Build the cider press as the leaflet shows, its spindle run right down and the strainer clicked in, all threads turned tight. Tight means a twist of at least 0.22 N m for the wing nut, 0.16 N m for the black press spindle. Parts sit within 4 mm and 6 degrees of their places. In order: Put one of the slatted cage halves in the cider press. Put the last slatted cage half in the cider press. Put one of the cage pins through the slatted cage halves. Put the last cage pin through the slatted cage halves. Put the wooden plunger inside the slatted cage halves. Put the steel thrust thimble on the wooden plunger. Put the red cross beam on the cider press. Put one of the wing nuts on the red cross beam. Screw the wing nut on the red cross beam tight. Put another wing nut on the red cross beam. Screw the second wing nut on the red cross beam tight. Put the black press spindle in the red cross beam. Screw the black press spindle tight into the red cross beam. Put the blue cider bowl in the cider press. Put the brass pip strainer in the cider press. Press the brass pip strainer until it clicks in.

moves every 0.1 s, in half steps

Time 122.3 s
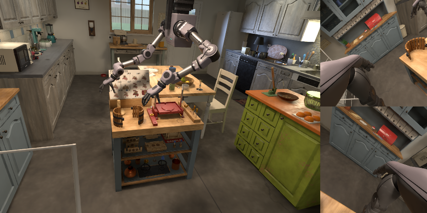C526 R393668658500600500403500475096t515488623i526605624m505606625r484606622l460602603e474588715 L494643561500600500597500525096t515512623i526395624m505394625r484394622l460398603e587552571

hold
hold
R496500504502500504500
R491500511505500508500
R483502516505498512500
R476500522507498515500
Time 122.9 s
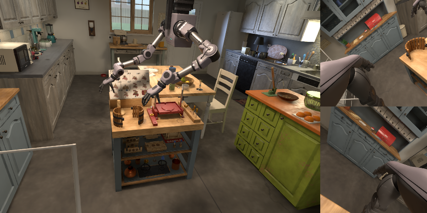C526 R391668660495600503404496474096t515488623i526605624m505606625r484606622l460602603e474589716 L494643561500600500597500525096t515512623i526395624m505394625r484394622l460398603e587552571

R471498529512498521500
R467496533515496527500
R461494536515494531500
R459490540517492533500
R458484542519488536500
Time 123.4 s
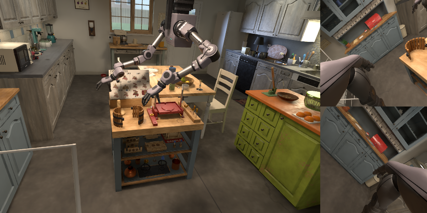C526 R381667669471595514408477468096t515488623i526605624m505606625r484606622l460602603e476591718 L494643561500600500597500525096t515512623i526395624m505394625r484394622l460398603e587552571

R458480542522484538500
R459476538522482538500
R461472534522480538500
R465466529520476538500
R466458527518472539500
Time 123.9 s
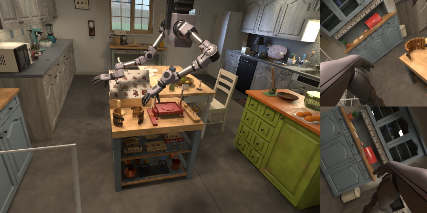C526 R369659679438575522428456447096t515488623i526605624m505606625r484606622l460602603e478594721 L494643561500600500597500525096t515512623i526395624m505394625r484394622l460398603e587552571

R468450525511468535500
R472438521501466530500e514518525
R478432520490464521500e517518527
R488430517483466510500
R496432520478470498500
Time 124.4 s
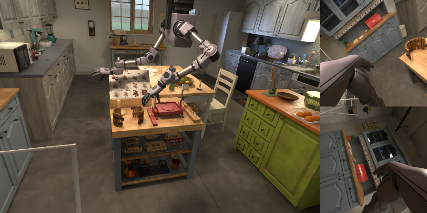C526 R362642684419558498460440431096t515488623i526605624m505606625r484606622l460602603e482598728 L494643561500600500597500526096t515512623i526395624m505394625r484394622l460398603e587552571

R504436522477476490500
R510444523476480482500
R513446527478482476500
R515452531481488474500
R519456534485492471500
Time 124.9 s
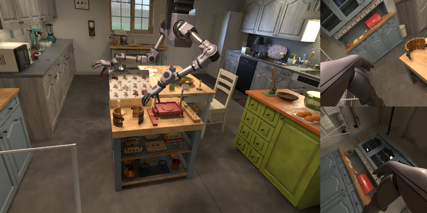C526 R365628689432568472461434436096t515488623i526605624m505606625r484606622l460602603e485602736 L494643561500600500597500525096t515512623i526395624m505394625r484394622l460398603e587552571

R521462534487496471500
R519464536489500471500
R519470536491504471500
R519472536491508473500
R517474537494510474500
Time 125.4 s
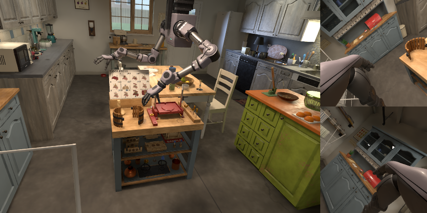C526 R371619699451580465444440443096t515488623i526605624m505606625r484606622l460602603e486603741 L494643561500600500597500525096t515512623i526395624m505394625r484394622l460398603e587552571

R517478533494510478500
R515480527496510480500
R512484523497508484500
R508486517497506488500
R505492514499506492500
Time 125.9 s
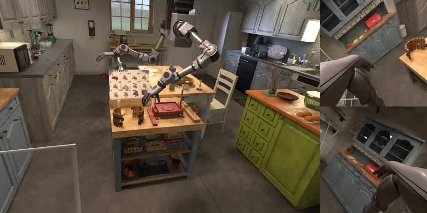C526 R375614706462586465430449450096t515488623i526605624m505606625r484606622l460602603e487604745 L494643561500600500597500525096t515512623i526395624m505394625r484394622l460398603e587552571

R503496508500504496500
hold
hold
hold
R504506500502500498500t500502501i500499501m500498500r500498500l500499501
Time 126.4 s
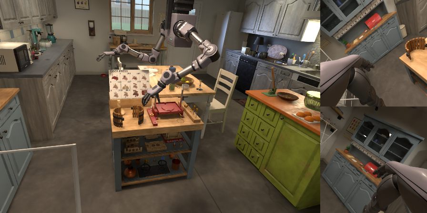C526 R376614707463586466429450451096t515488623i526605624m505606625r484606622l460602603e487604745 L494643561500600500597500525096t515512623i526395624m505394625r484394622l460398603e587552571

R510516501504498496500t500505501i500495501m500495500r500495500l501496502
R520534502507498493500t500508501i499492501m500492500r501492500l501494503
R531550505513498491500t500509501i499492500m500490500r501491500l501493503
R539562504515496487500t500510500i500495498m500489500r501490500l501494503
R541566506517496484500t500510500i500497498m500489500r501490500l501494502
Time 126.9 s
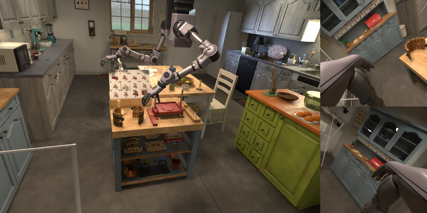C526 R383626708471592474426461445076t515502625i525592626m505592625r485593622l462593607e492605744 L494643561500600500597500525096t515512623i526395624m505394625r484394622l460398603e587552571

R539562508515496487500t500511500i500496499m500490500r501489500l502493502
R533550505513498489500t500511500i499493500m500490500r501489500l502492501
R522534504509498491500t500511500i499490500m500489500r501489500l502491501
R510516501t500510500i499490500m500489500r501490500l502491500
R502504502502500498500t500509500i499490500m500490500r500495500l502490500
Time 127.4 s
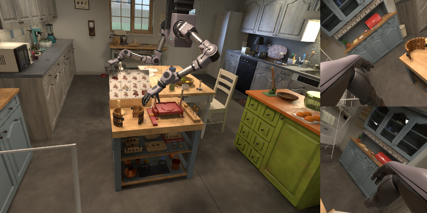C526 R389635710479596481424471441045t515518625i523580625m505575625r487576622l465579609e496607743 L494643561500600500597500525096t515512623i526395624m505394625r484394622l460398603e587552571

Rt500503500i499489500m500495500r500495500l501495500
R500500498t500503500i500495500m500497500r500496500l501495500
Rt500503500i500495500l501496500
R500500500t500511498i500495499m500496499r500498500
Rt500501500i500498500m500499500 B500503498
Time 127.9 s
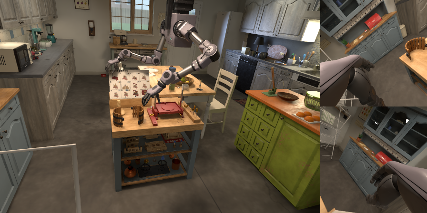C526 R389636709479596481424472441027t515527624i522569625m505569625r487571622l467571609e496607743 L494643561500600500597500525096t515512623i526395624m505394625r484394622l460398603e587552571

Rt500499500 B501508495
B502514490
Rm500501500 B502520486
B503525482
B503530478
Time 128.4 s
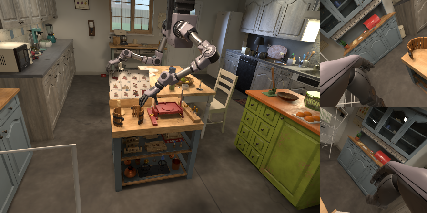C526 R392636707478596482421472445031t515524624i523570625m505570625r487571622l467571609e499607737 L489643554500600500598500521096t515512623i526395624m505394625r484394622l460398603e583552561

B504536475
B505541472
B506545468
B507550464
B507554462
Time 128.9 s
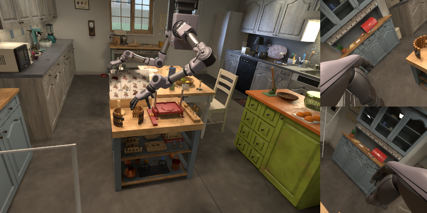C526 R396635702476596485416472454031t515524624i523570625m505570625r487571622l467571609e506607719 L475643538500600500600500509096t515512623i526395624m505394625r484394622l460398603e570552536

B508559458
B509562456
B509564454
B510568452
B510570451
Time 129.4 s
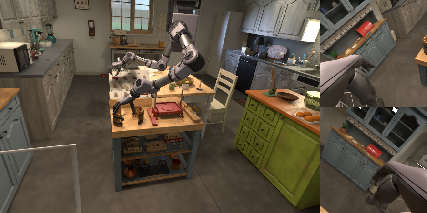C526 R401636692474596489409472469031t515524624i523570625m505570625r487571622l467571609e512607692 L452643517500600500600500493096t515512623i526395624m505394625r484394622l460398603e546552500

B510572449
B511574447
B511575447
B511575447
B511575447
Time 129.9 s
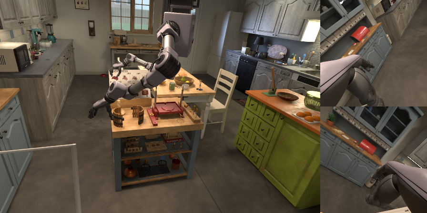C526 R405636680472596494405472487031t515524624i523570625m505570625r487571622l467571609e514607659 L421643499500600500596500473096t515512623i526395624m505394625r484394622l460398603e510552464

B511575446
B511575447
B511573448
B511572449
B510569451
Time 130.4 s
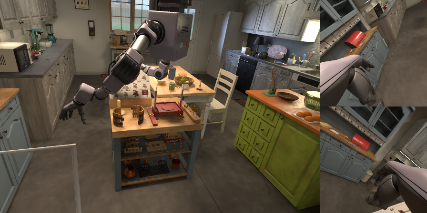C526 R406635668472596500404472506031t515524624i523570625m505570625r487571622l467571609e509607626 L387643487500600500590500455096t515512623i526395624m505394625r484394622l460398603e468552435

B510569451
B509564454
B508561456
B508558459
B507555461
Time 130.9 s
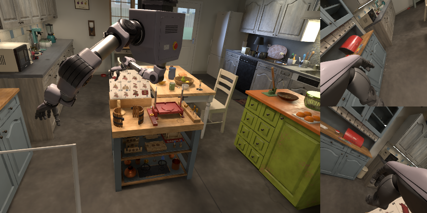C526 R406636657472596504406472521031t515524624i523570625m505570625r487571622l467571609e500607598 L357643482500600500581500441096t515512623i526395624m505394625r484394622l460398603e428552417

B507550465
B506545468
B505540472
B504536474
B504531478
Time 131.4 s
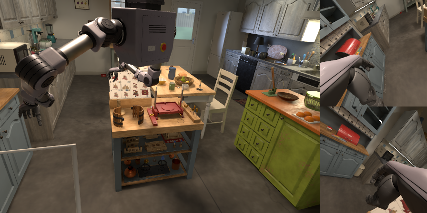C526 R404636650473596507409472531031t515524624i523570625m505570625r487571622l467571609e491607580 L337643481500600500574500433096t515512623i526395624m505394625r484394622l460398603e398552409

B503526482
B502520486
B501514490
B501508494
hold
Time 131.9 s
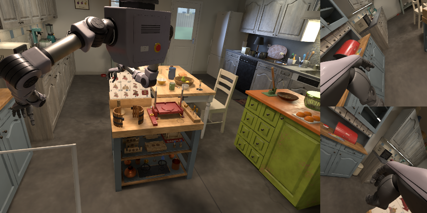C526 R403636648473596508411472535031t515524624i523570625m505570625r487571622l467571609e487607573 L329643482500600500571500430096t515512623i526395624m505394625r484394622l460398603e386552407

hold
hold
hold
hold
R500502500 L500502500
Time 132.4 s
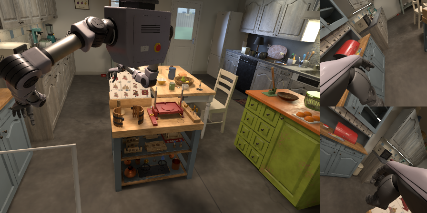C526 R403636648473596508411472535031t515524624i523570625m505570625r487571622l467571609e487607573 L330643482500600500571500430096t515512623i526395624m505394625r484394622l460398603e386552407

R500510500e500510500 L500510500e500510500
R500522500e500524500 L500522500e498520500
R500536500e500536500 L500536500e500536500
R500548500e500542500 L500548500e512560501
R500554500e502544500 L500554502e522576502
